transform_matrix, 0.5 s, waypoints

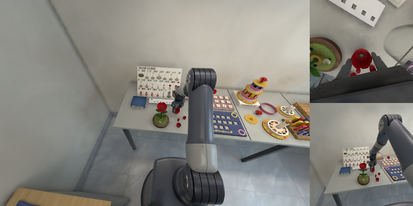R 584 30 71, 0 0 -100, 70 -71 0, 61. Base. Head 6 50. Camera 18 161 824, 63 6 -77, 10 -100 0
matrix: 0.712 0.702 0.004 0.584 0.702 -0.712 -0.002 0.030 0.001 0.004 -1.000 0.071; gripper: 0.061
base: 0.000 0.000 0.000
head: 0.099 0.878

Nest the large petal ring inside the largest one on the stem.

matrix: 0.794 0.608 -0.003 0.563 0.608 -0.794 -0.001 0.069 -0.003 -0.001 -1.000 0.255; gripper: 0.060
